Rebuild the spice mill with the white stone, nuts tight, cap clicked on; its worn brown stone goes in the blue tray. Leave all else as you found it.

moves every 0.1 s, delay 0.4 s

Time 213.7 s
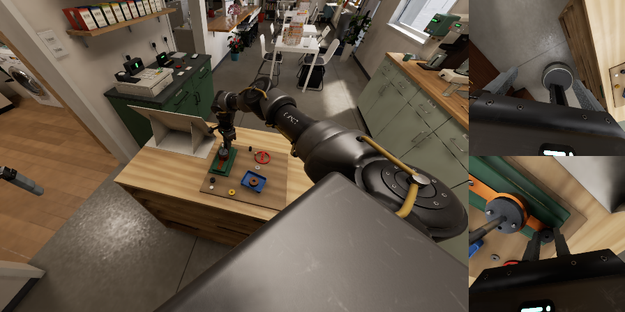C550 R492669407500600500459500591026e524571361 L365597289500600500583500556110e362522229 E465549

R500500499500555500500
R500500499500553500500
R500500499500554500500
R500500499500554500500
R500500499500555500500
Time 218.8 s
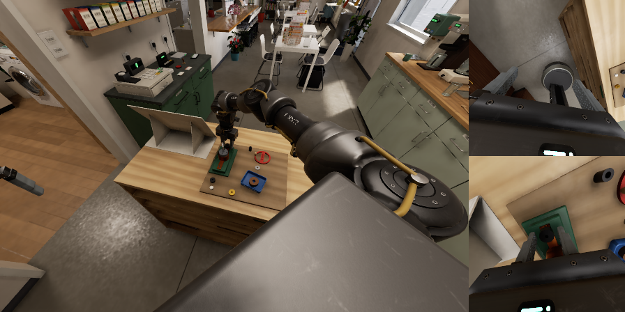C550 R492669407500600500597500477042e524571361 L365597289500600500583500556110e362522229 E465549

R500500500500444500500e501501499
R500500500500444500500e500501500
R501499500500445500500e502500500
R500500500500448500500
R500500500500468500500
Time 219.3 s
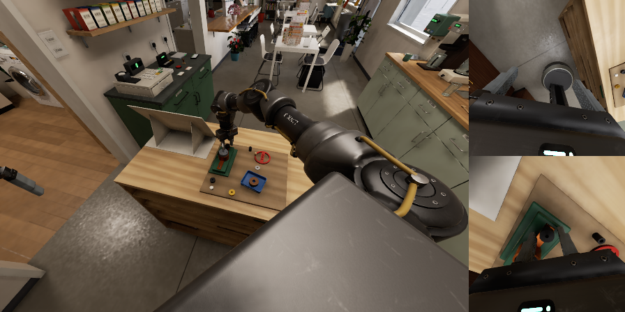C550 R491669407500600500570500571042e524571361 L365597289500600500583500556110e362522229 E465549

R500500500500488500500
hold
hold
R500499500500501500460
R500499500500500500460
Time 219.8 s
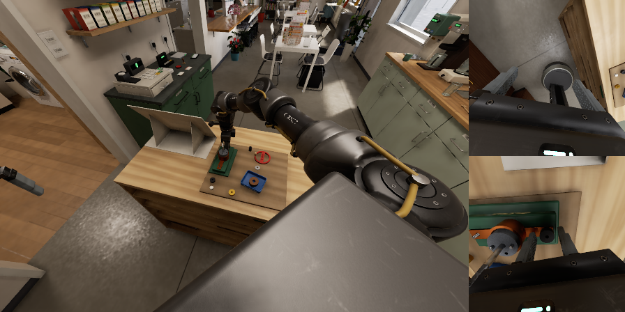C550 R492669407500600500507500600042e524570361 L365597289500600500583500556110e362522229 E465549

R500499500500500500460
hold
R500500499500504500500
R500500499500522500500
R500500500500542500500
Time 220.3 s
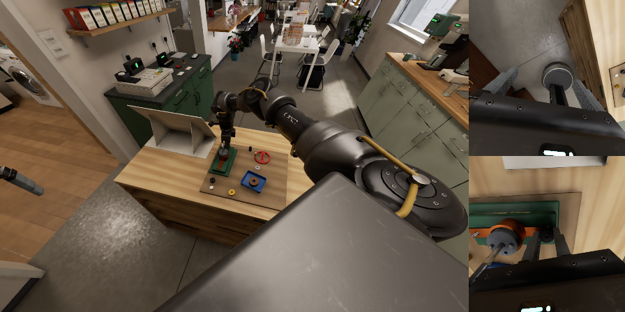C550 R492669407500600500507500600025e524570361 L365597289500600500583500556110e362522229 E465549

R500500500500553500500
R500500500500555500500
R500500500500554500500
R500500500500554500500
R500500500500554500500
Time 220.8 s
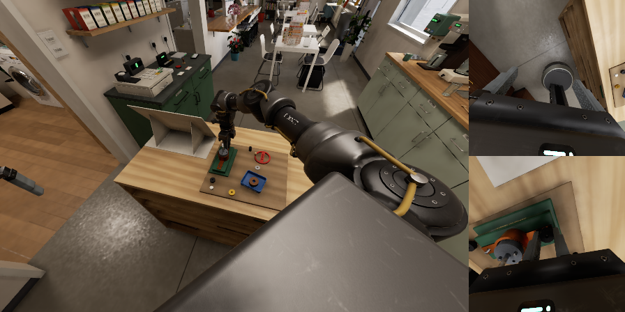C550 R492669407500600500556500583025e524573361 L365597289500600500583500556110e362522229 E465549

R500500500500555500500
R500500500500554500500
R500500500501554500500
R500500500500554500500e503500500
R500500500500554500500
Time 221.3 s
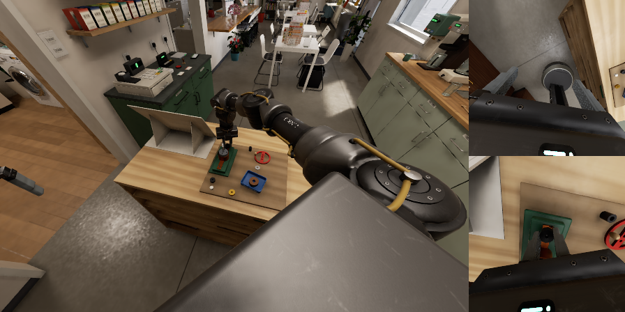C550 R492669407500600500600500496025e522578359 L365597289500600500583500556110e362522229 E465549

R500500500500554500500e501499499
R500500500500554500500
R500500499500554500500e502501500
R500500499500553500500e502500501
R500500499500545500500
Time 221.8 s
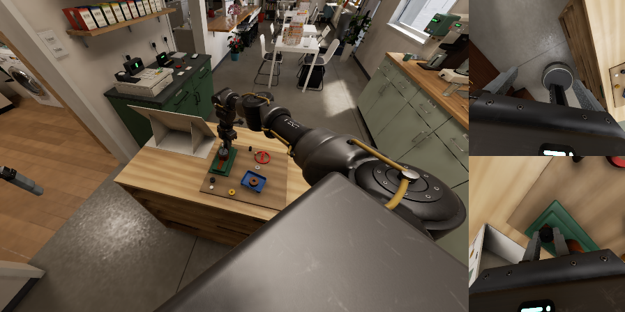C550 R492669407500600500550500413025e522579359 L365597289500600500583500556110e362522229 E465549

R500500499500534500500
R500500499500523500500e500501500
R500500499500515500500
hold
hold
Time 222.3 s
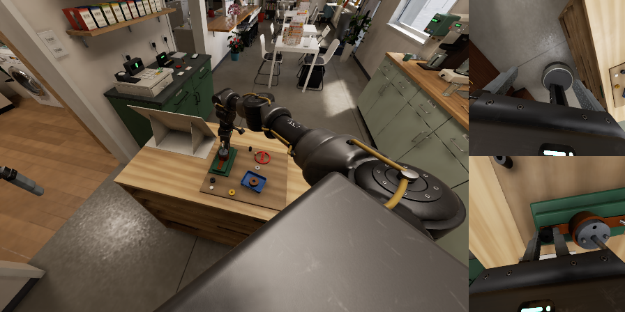C550 R492669407500600500466500406025e522580359 L365597289500600500583500556110e362522229 E465549

hold
R500500499500502500517
hold
hold
hold
hold
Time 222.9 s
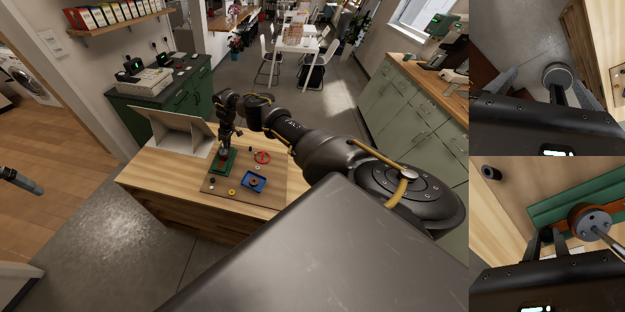C550 R492669407500600500459500409025e522579359 L365597289500600500583500556110e362522229 E465549

hold
R500499500500488500500
R500498500500466500500
R500498500500450500500
R500498500500444500500e504489504
R501498500500444500500
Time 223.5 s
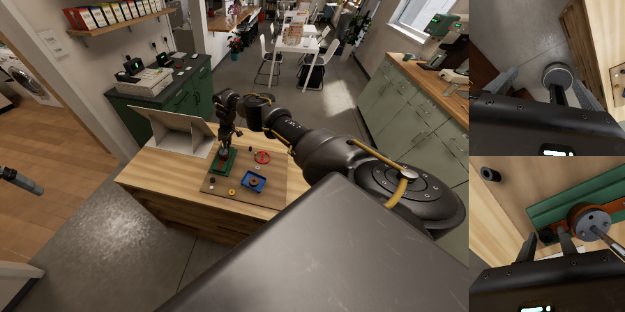C550 R492669407500600500459500409042e522579359 L365597289500600500583500556110e362522229 E465549

R501497500500445500500
R500495500500456500500
R500491500500479500500
R500481499500491500500
R498468496500490500500
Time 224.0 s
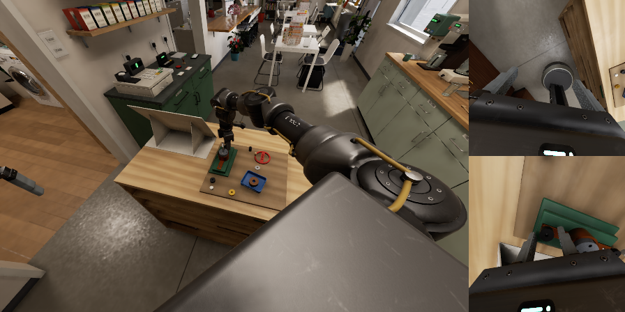C550 R492668407500600500558500419042e525574361 L365597289500600500583500556110e362522229 E465549

R496458489500485500500
R493456478500482500500
R490462468500481500500e519466504
R486471460499481500500 Le500500500
R483482454499481500500e506481500
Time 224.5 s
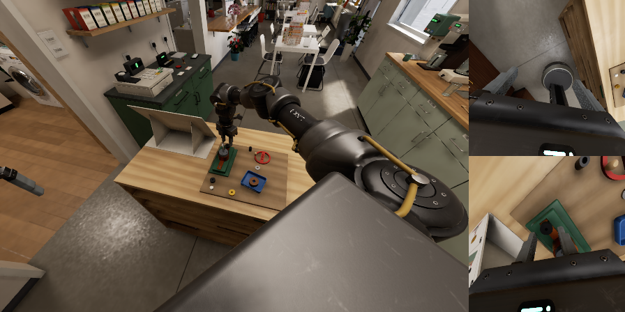C550 R491658406500600500579500438042e531563363 L365598289500600500583500556110e362522229 E465549

R483494451499481500500e498483498
R482502451499481500500
R483514450499481500500
R484523454500481500500
R486530460500481500500
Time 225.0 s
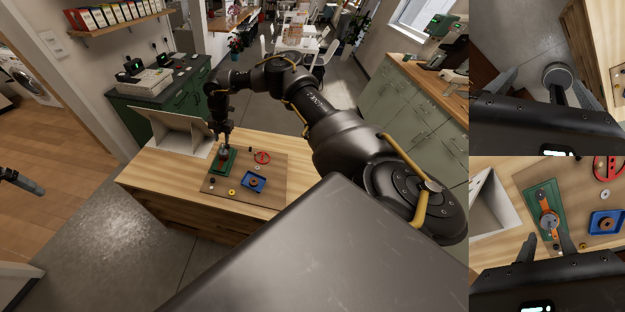C550 R484642386500600501595501470042e537549365 L365597289500600500583500556110e362522229 E465549

R489534468499482500500
R492536476499484500500
R494534484500487500500
R497529490500489500500
R499524495500491500500
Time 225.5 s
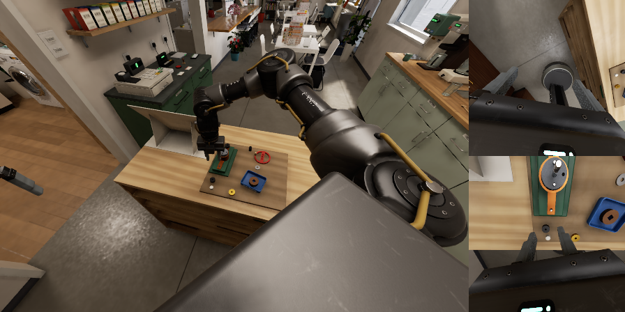C550 R476652363500600500600500505042e529556363 L365597289500600500583500556110e362522229 E465549

R499520498500493501500
R499514499500495501500
R500508500
hold
R501501499
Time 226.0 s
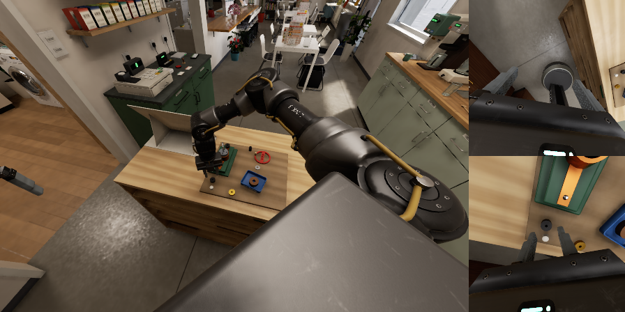C550 R473669356500600500596500527042e524566362 L365597289500600500583500556110e362522229 E465549

hold
R500500500
hold
R500505500
R501513500500502500500
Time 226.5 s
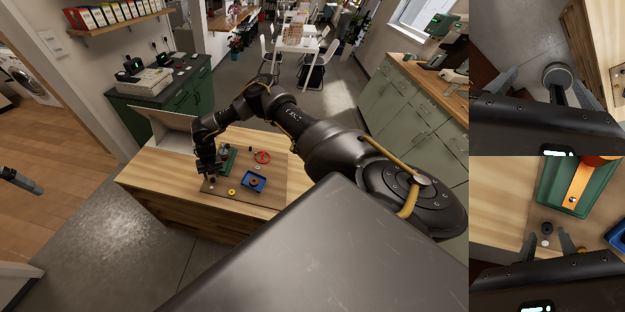C550 R474672356500600500596500529042e524567361 L365597289500600500583500556110e362522229 E465549

R501517500500503500500
R501515500
R500510500500501500500
hold
R500500499
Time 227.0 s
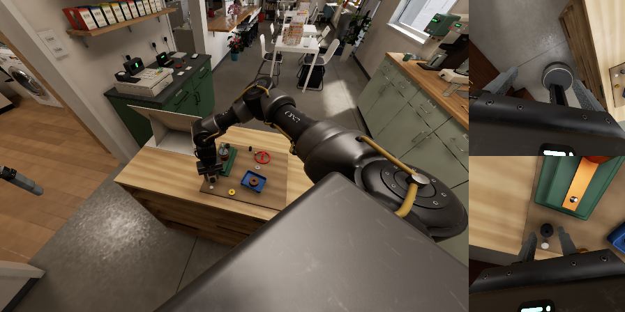C550 R474676356500600500596500527042e523571361 L365597289500600500583500556110e362522229 E465549

hold
hold
R500500500500500500460
R500500500500500500460
R500500500500500500460
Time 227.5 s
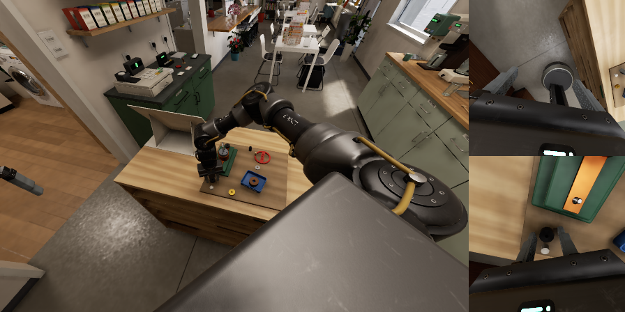C550 R474679356500600500597500526042e523573361 L365597289500600500583500556110e362522229 E465549

hold
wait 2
R500497500
R500493500
R500488500500497500500
R501486500500492500500
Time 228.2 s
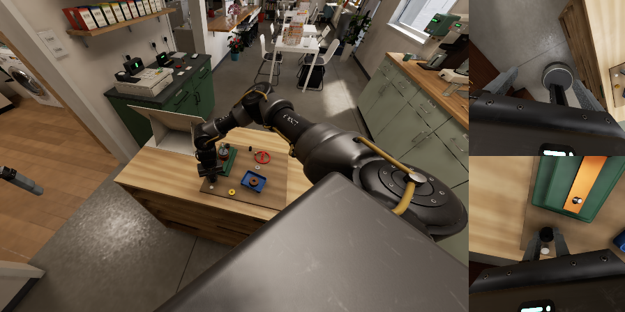C550 R474679356500600500597500526025e523573360 L365597289500600500583500556110e362522229 E465549

R501483501500487500500
R502481502500484500500
R502479504500482500500
R502480505500481499500
R502480505500481499500
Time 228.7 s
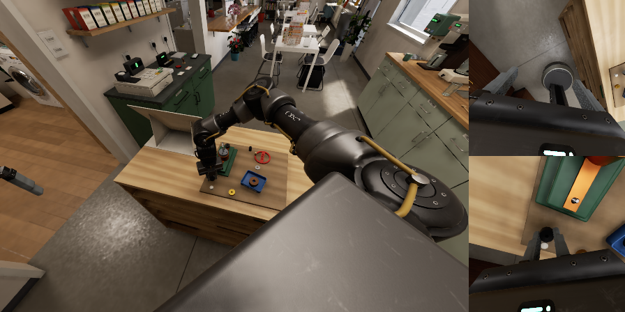C550 R474673356500600500593500536025e524568361 L365597289500600500583500556110e362522229 E465549

R503480506500481500500
R504480507499481500500
R505481509499482500500
R505482510500482500500
R505482511500481500500e505479500
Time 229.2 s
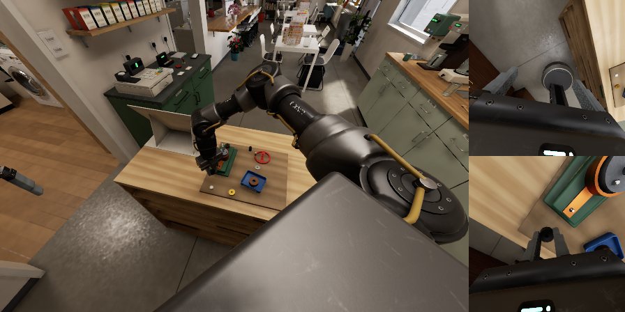C550 R475661359500600500573500569025e526558363 L366597289500600500583500556110e362522229 E465549

R505483511500481500500e505482500
R506484513500481500500e506485500
R508489515500482500500e506488500
R509496516500482500500
R507503515500483500500
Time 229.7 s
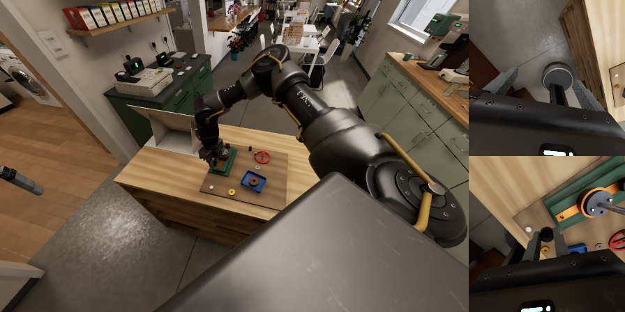C550 R478652364500600500548500588025e529549363 L365597289500600500583500556110e362522229 E465549

R505510510500484500500e503510502
R503513506501486500500e504517503
R501513503501489500500e502514502
R501511501500491500500e498507500
R500508500500492500500
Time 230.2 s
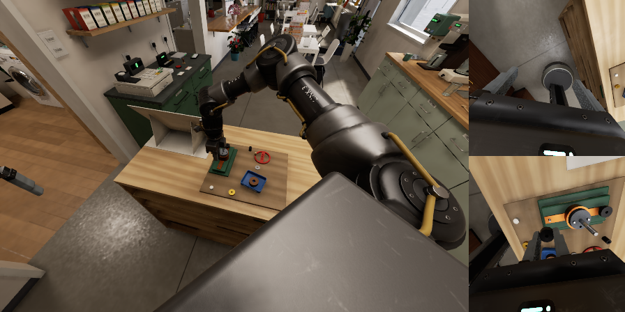C550 R482652372500600500514500599025e531547363 L365597289500600500583500556110e362522229 E465549

R500506500500495500500
R500505500500498500500
R500504500
hold
hold
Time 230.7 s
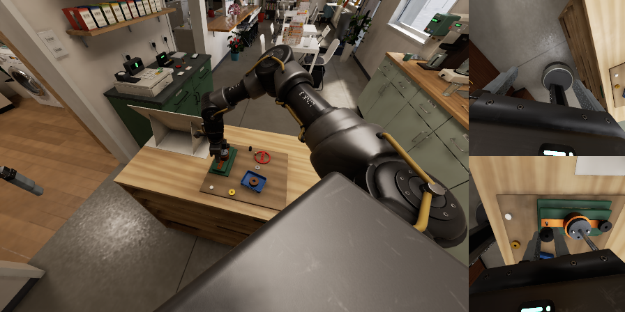C550 R482656372500600500501500600025e531551364 L365597289500600500583500556110e362522229 E465549

hold
R501506499
R501513499
R501516500e500515501
R501515500e502518501
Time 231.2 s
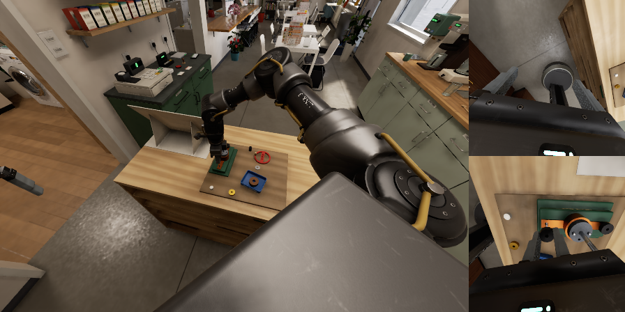C550 R482658372500600500500500600025e531552364 L365597289500600500583500556110e362522229 E465549

R501511500e502514501
R500506500
R500504500
R500505500
R500507500
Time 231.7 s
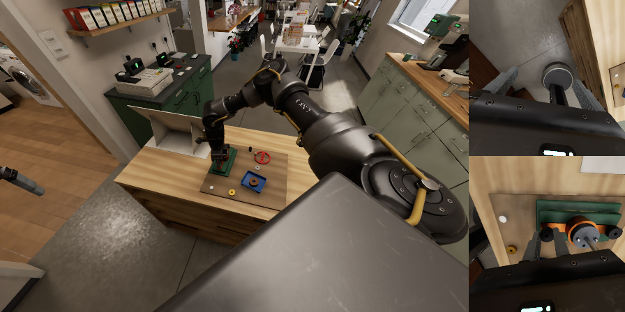C550 R482666372500600500500500600025e531560364 L365598289500600500583500556110e362522229 E465549

R500507500
hold
R500502500
hold
hold
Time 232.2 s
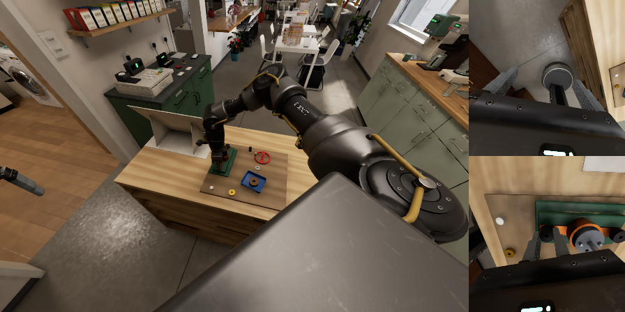C550 R482668372500600500500500600025e530562364 L365598289500600500583500556110e362522229 E465549

R500502500500522500500
R500502500500545500500
R500502500500555500500
R500502500500556500500
R500502500500556500500
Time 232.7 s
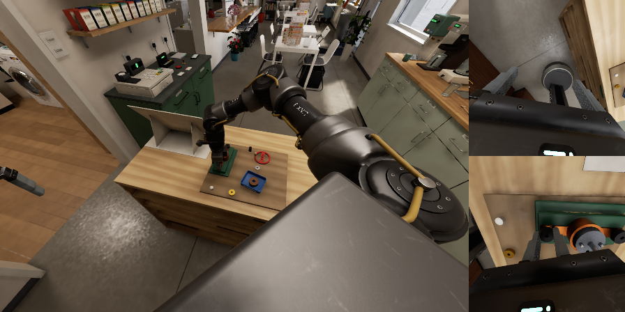C550 R482668373500600500512500599025e531563364 L365598289500600500583500556110e362522229 E465549

R500501500500556500500e505510500
R500501500500556500500
R500501500500556500500
R501501500500557500500
R501501500500556500500
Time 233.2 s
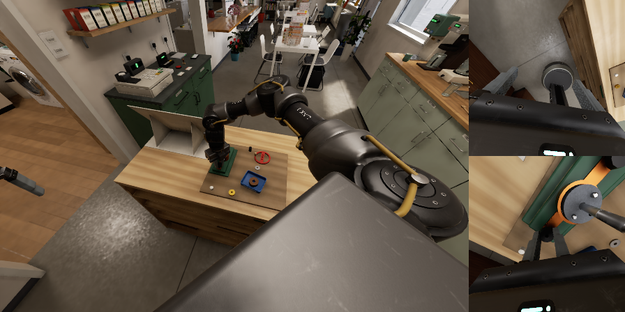C550 R482668372500600500591500542025e534569364 L365597289500600500583500556110e362522229 E465549

R501501500500557500500
R501501500500556500500e501507499
R501501500500556500500e499500500
R501501500500555500500
R501501500500555500500e500501500
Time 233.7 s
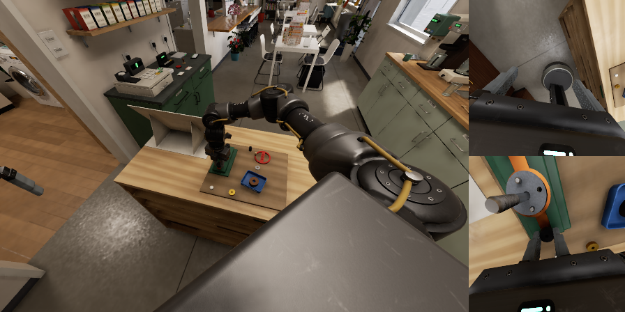C550 R482668372500600500576500435025e537575363 L365597289500600500583500556110e362522229 E465549

R501501500500556500500
R501501500500556500500e500499500
R501501500500555500500e500500500
R501501500500555500500e498496501
R501500500500555500500
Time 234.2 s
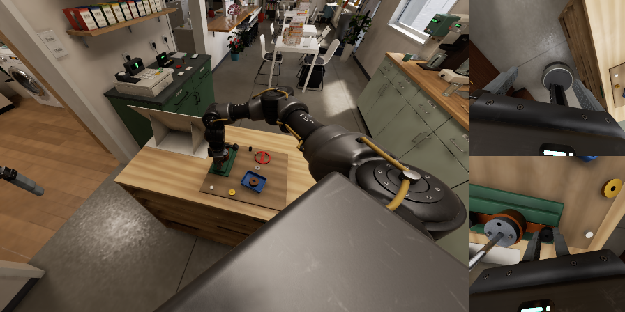C550 R482668372500600500494500400025e537577363 L365598289500600500583500556110e362522229 E465549

R501500499500556500500
R501500499500552500500
R501500499500533500500
hold
R501500499500502500500
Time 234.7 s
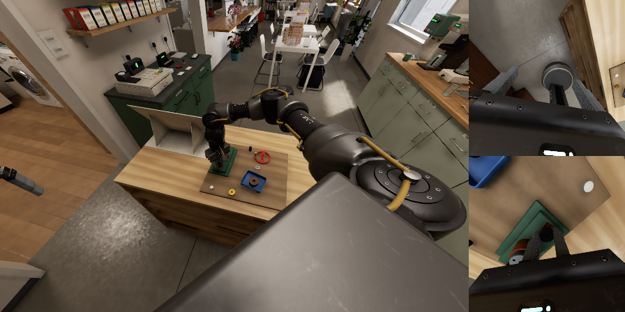C550 R482668372500600500407500463025e537577363 L365597289500600500583500556110e362522229 E465549

hold
hold
R501500499500499500517
hold
hold
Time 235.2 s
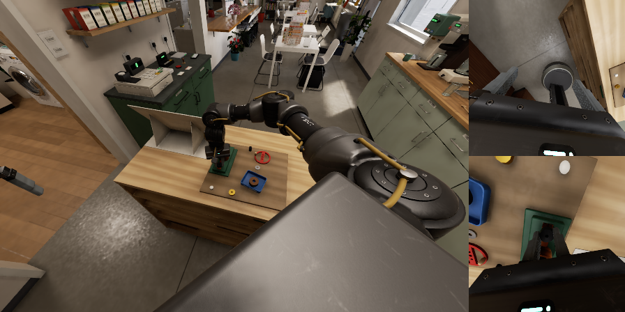C550 R482668372500600500402500482025e538579363 L366597289500600500583500556110e362522229 E465549

hold
R500500500500496500500e498494501
R500500501500477500500e499493501
R499499500500457500500
R500500500500447500500
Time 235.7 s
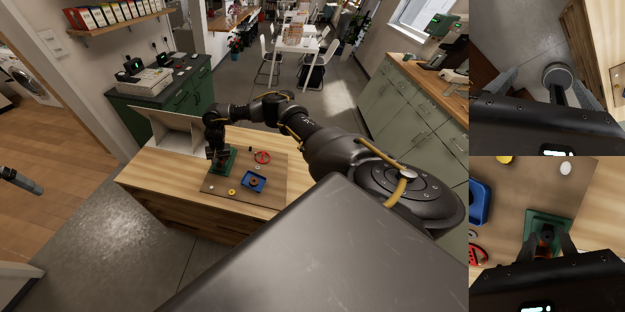C550 R482668372500600500402500481042e538579363 L365597289500600500583500556110e362522229 E465549

R500500500500445500500e496488502
R500500500500444500500
R500499499500445500500
R500499500500445500500
R500500500500444500500e493487501
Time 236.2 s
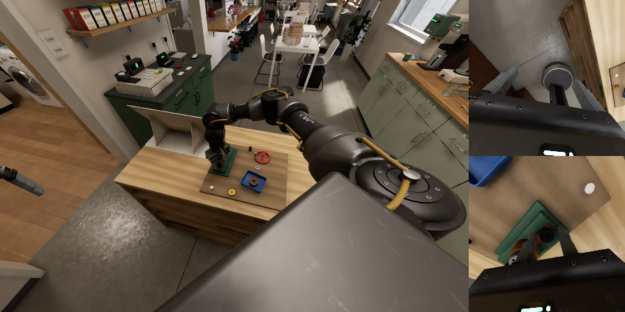C550 R482668372500600500440500420042e536575364 L365597289500600500583500556110e362522229 E465549

R500500500500444500500
R500499500500445500500
R500500500500445500500
R500500500500446500500e492488500
R500500499500445500500
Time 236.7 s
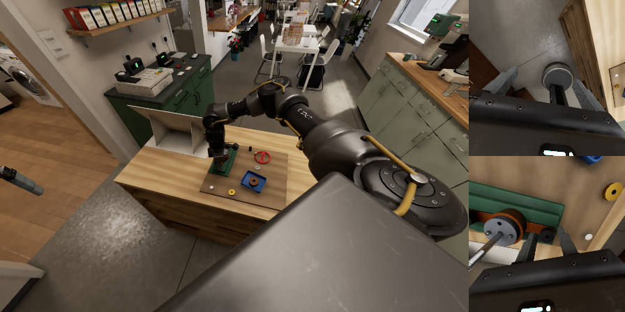C550 R482668372500600500538500408042e534568364 L365597289500600500583500556110e362522229 E465549

R500499500500445500500
R500499500500445500500
R500500500500444500500e496495499
R500500500500445500500e499500500
R501500500500444500500
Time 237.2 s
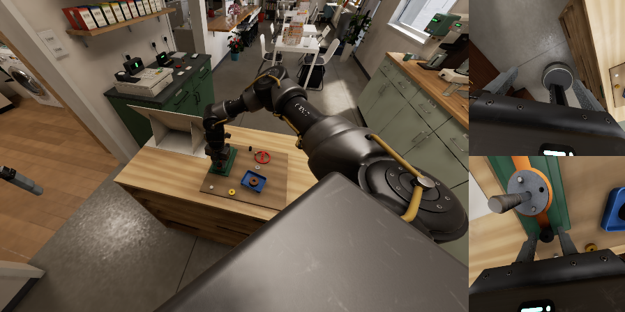C550 R482668372500600500599500484042e531562364 L365597289500600500583500556110e362521229 E465549

R501500500500444500500e500499500
R500499500500445501500e502500501
R501500499500445500500e501502501
R500499500500445500500e500500500
R500501500500444500500e499500500
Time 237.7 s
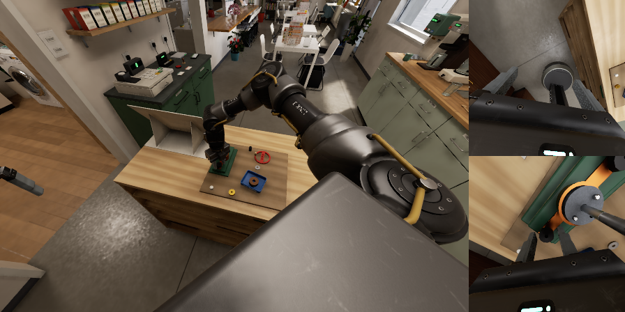C550 R482668372500600500564500577042e529560363 L365597289500600500583500556110e362521229 E465549

R499499501500444500500e501502500
R499500500500444500500
R501501500500445500500e500500500
R501500499500445500500
R500499500499449500500
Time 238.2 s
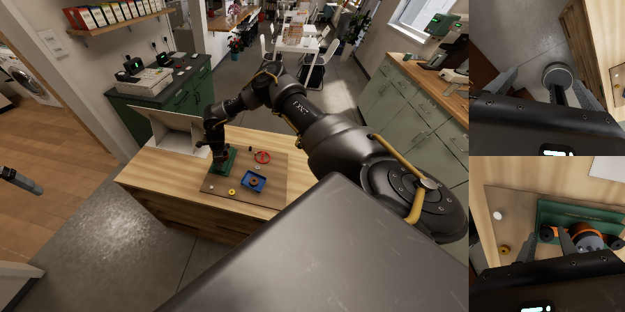C550 R482669372500600500468500595042e530561364 L366598289500600500583500556110e362522229 E465549

R499499500500467500500
R500500500500487500500
hold
hold
R500500500500501500460
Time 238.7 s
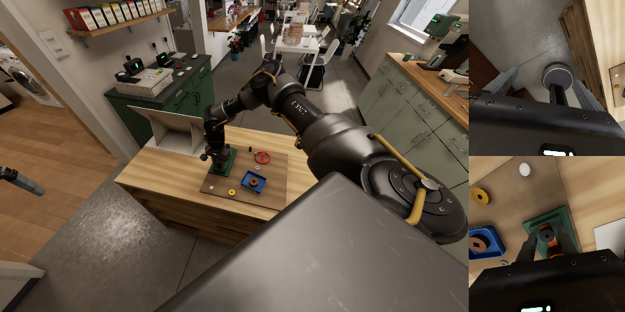C550 R482669372500600500406500534042e528559363 L365598289500600500583500556110e362522229 E465549

R500500500500501500460
R500500499500500500460
hold
R500500499500504500500
R500500499500523500500
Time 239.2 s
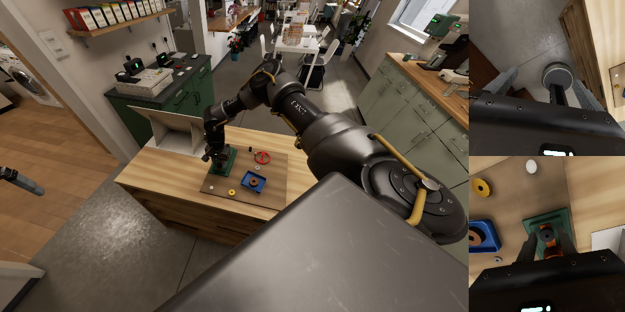C550 R482669372500600500406500533027e528559363 L365598289500600500583500556110e362522229 E465549

R500500499500543500500
R500500499500553500500
R500500499500556500500
R500500499500555500500
R500500499500555500500
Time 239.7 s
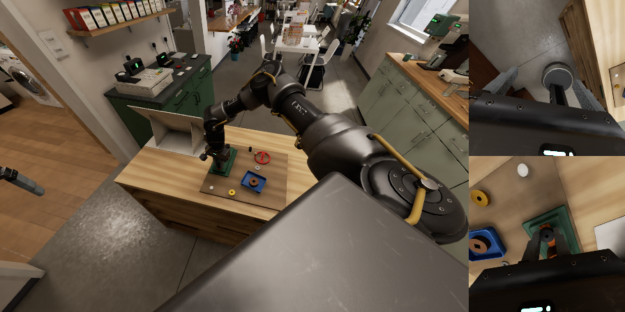C550 R482669372500600500421500561027e529561363 L365598289500600500583500556110e362522229 E465549

R500500500500555500500
R500500500500556500500
R500500500500556500500
R500500500500555500500
R500500500500555500500e504508500
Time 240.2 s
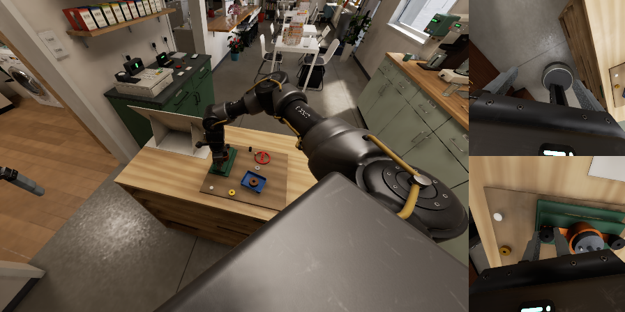C550 R482669372500600500511500599027e533568364 L365598289500600500583500556110e362522229 E465549

R500500500500555500500
R500500500500556500500
R500500500500555500500
R501500500500555500500e503505499
R501500500500555500500e500500500
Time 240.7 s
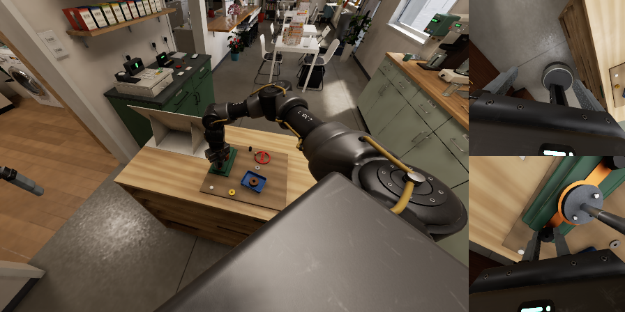C550 R482668372500600500591500542027e536573364 L365597289500600500583500556110e362521229 E465549

R501500500500555500500e501499500
R501500500500555500500e501501500
R501500500500556500500e500501500
R501500500500556500500e500500500
R501500500500556499500e498499500
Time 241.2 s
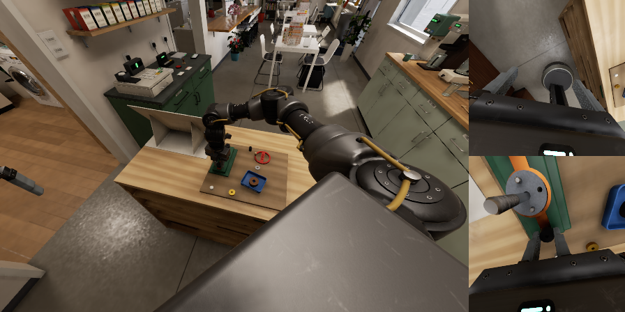C550 R482669372500600500583500444027e537576363 L366597289500600500583500556110e363522229 E465549

R501500500500555499500e499499500
R501500500500555500500e501501500
R501500500500555500500e500499500
R501500500500555500500
R501500500500555500500e500500500
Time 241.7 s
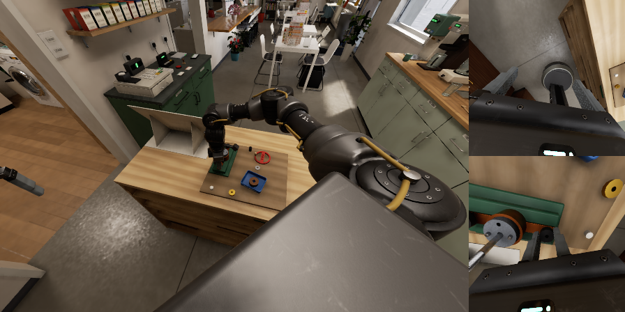C550 R482668372500600500484500401027e537576363 L365597289500600500583500556110e363521229 E465549

R501500499500555500500
R501500499500552500500e500503500
R501500499500532500500
R501500499500512500500
hold
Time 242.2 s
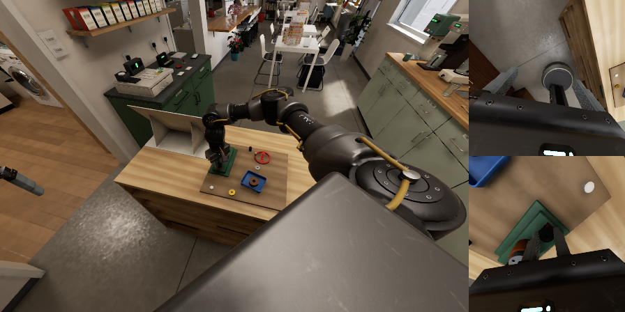C550 R482669372500600500412500453027e537577363 L365597289500600500583500556110e362522229 E465549

hold
R501500499500499500515
hold
hold
R500499500
